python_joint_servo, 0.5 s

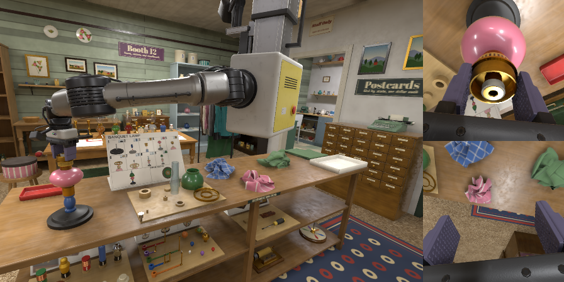R joints 164 76 -135 115 116 -109 37, 351 -434 586, 0 0 -100, 0 -100 0, 94. L joints 76 62 -86 74 86 -80 -61, 557 517 263, 0 0 -100, 96 29 0, 51. Torso joints 501. Base. Camera -319 811 524, 56 -80 -23, -81 -58 6
right.servo_j([2.868, 1.330, -2.355, 2.008, 2.016, -1.906, 0.639])
right.gripper.move(0.094)
left.servo_j([1.333, 1.086, -1.507, 1.289, 1.505, -1.403, -1.067])
left.gripper.move(0.051)
torso.move(0.501)
base.move(0.000, 0.000, 0.000)

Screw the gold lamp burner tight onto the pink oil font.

right.servo_j([2.871, 1.329, -2.354, 2.004, 2.018, -1.913, 0.636])
left.servo_j([1.320, 1.080, -1.525, 1.286, 1.507, -1.370, -1.740])
left.gripper.move(0.041)
torso.move(0.499)
